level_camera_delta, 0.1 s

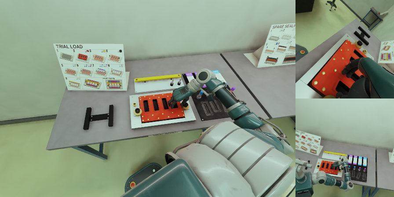R 177 598 354, 0 100 0, -97 0 -23, 44, tips 15 23 123, 23 82 125, 6 82 125, -9 40 66, -21 39 60. Base. Head -30 56. Camera 1541, 0 83 56, 100 0 0

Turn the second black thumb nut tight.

R510502510500499500506t494493500i500500500m500500500r500499500l500499500 E501499
